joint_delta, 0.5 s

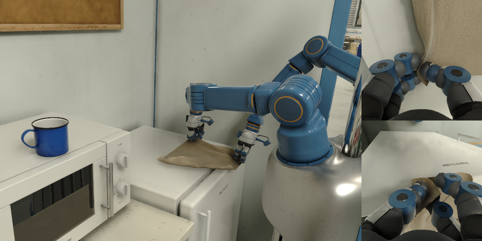R joints -12 71 10 95 -23 24 -95, 419 105 872, -12 31 -94, -67 67 31, 0, tips 0 -2 115, 15 27 117, -18 12 121. L joints 36 88 70 56 84 -82 157, 611 256 891, -1 0 -100, -71 70 1, 0, tips 0 9 110, 15 -10 113, -15 -10 113. Torso joints 286. Camera -715 722 1426, 91 -27 -31, -27 -96 5

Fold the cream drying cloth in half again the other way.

Rt500501500i500500500m503494498 L511487518525497479508500t500498499i500502498m500503499
